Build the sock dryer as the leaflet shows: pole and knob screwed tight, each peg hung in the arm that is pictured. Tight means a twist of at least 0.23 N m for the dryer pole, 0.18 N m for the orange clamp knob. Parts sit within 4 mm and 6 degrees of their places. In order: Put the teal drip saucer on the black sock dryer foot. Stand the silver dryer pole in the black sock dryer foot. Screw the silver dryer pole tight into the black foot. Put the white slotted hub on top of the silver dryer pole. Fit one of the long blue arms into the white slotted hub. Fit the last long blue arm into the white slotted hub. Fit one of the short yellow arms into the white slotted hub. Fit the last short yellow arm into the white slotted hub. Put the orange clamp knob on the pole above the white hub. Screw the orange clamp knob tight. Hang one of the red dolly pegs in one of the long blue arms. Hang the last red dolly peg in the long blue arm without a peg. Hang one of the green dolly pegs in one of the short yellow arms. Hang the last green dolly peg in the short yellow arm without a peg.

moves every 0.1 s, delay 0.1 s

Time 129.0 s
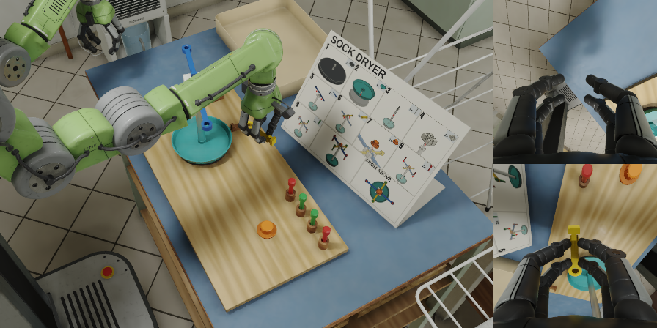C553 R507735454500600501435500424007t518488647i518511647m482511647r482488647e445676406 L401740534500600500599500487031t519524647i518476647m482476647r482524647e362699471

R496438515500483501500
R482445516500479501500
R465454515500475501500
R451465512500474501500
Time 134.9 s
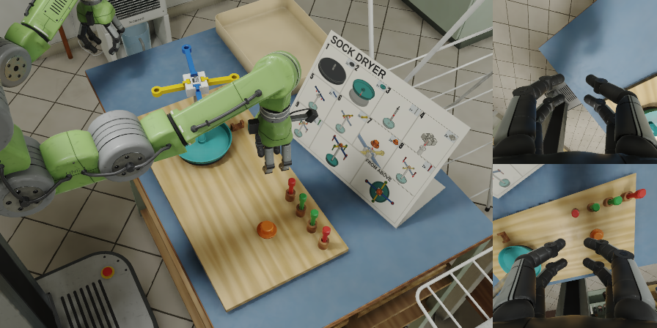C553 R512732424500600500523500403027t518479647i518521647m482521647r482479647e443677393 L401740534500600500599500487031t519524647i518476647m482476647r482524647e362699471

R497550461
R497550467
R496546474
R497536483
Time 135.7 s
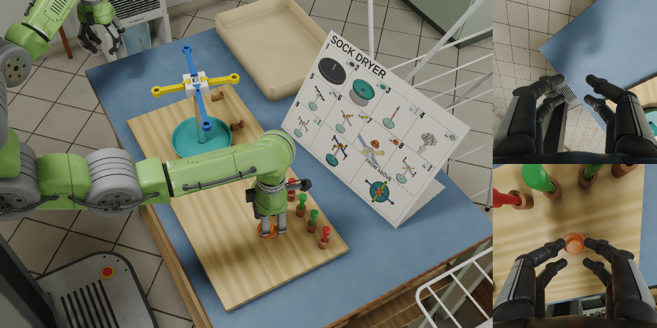C553 R511762406500600500522500402027t518479647i518521647m482521647r482479647e437692384 L401740534500600500599500487031t519524647i518476647m482476647r482524647e362699471

hold
hold
hold
R499506500
R499513501501501500500
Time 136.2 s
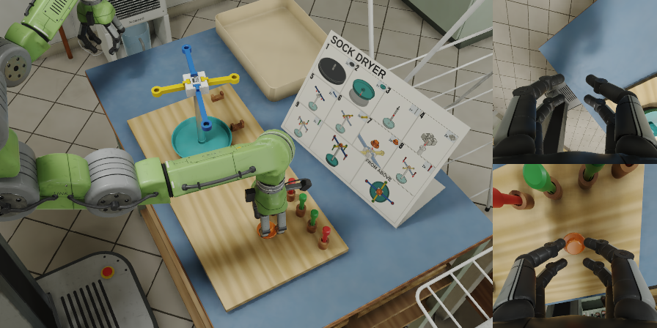C553 R510762406500600500522500402027t518479647i518521647m482521647r482479647e437692384 L401740534500600500599500487031t519524647i518476647m482476647r482524647e362699471

R499516501
R500513500
R499508499
hold
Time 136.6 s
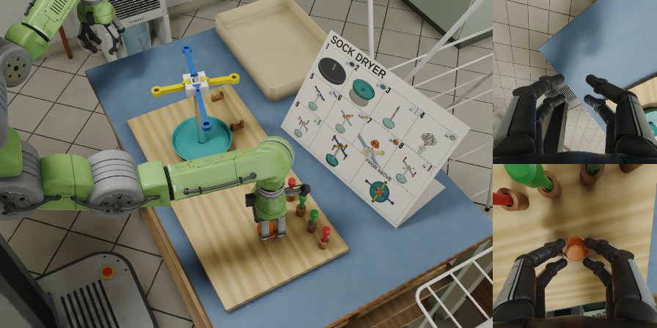C553 R510769407500600500521500402027t518479647i518521647m482521647r482479647e438694384 L401740534500600500599500487031t519524647i518476647m482476647r482524647e362699471

hold
hold
Rt500504500i500495500m500496500r500504500
Rt500506500i500493500m500494500r500506500
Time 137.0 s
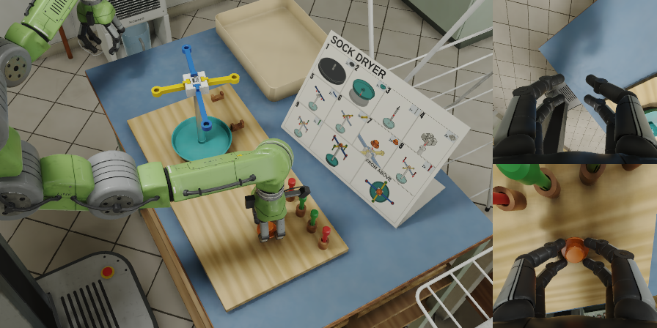C553 R510769407500600500521500402026t518479647i518521647m482521647r482479647e437694384 L401740534500600500599500487031t519524647i518476647m482476647r482524647e362699471

Rt500506500
Rt500506499i500493499m500494499r500506499
Rt500506499i500493499m500494499r500506499
Rt500505500i500494500m500494500r500506500
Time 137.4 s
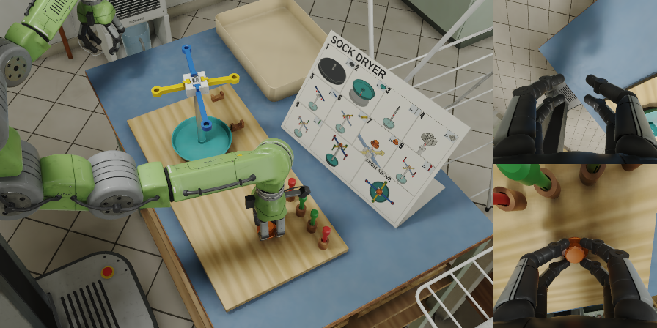C553 R510769407500600500521500402011t518487647i518513647m482514647r482486647e437694384 L401740534500600500599500487031t519524647i518476647m482476647r482524647e362699471

Rt500504500i500494500m500495500
Rt500502499i500496498m500496498r500503498
Rt500505497i500491495m500492495r500508495
Rt500508495i500487493m500487493r500513493
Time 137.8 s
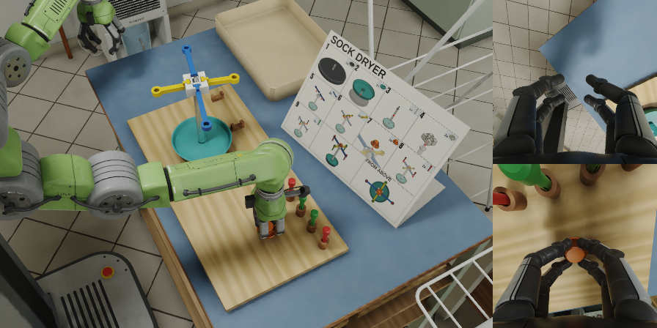C553 R510769407500600500521500402005t518489647i518510647m482511647r482488647e437694384 L401740534500600500599500487031t519524647i518476647m482476647r482524647e362699471

Ri500489495m500489495
Rt500507497i500488495m500489496
Ri500489495r500512496
hold
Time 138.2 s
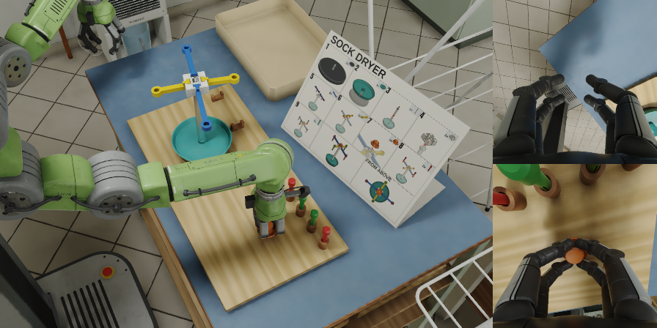C553 R510769407500600500521500402000t519492645i518507645m482509645r482489645e437694384 L401740534500600500599500487031t519524647i518476647m482476647r482524647e362699471

hold
R499486500
R499472501500499500500
R496458507500497500500
